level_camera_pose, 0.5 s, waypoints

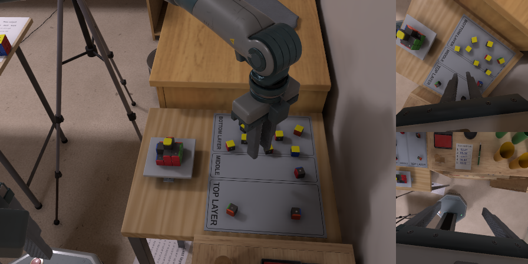R -212 406 102, 0 100 0, -17 0 -99, 128. L 98 655 494, -2 100 -1, 80 2 60, 26. Base. Camera 1603, -4 77 64, 100 5 0
R447602276500600500483500401128 L525664373498600499580502560026 B500500500

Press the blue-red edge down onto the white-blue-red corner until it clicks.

R447602275500600500483500401128 L547673373500600500598500520026
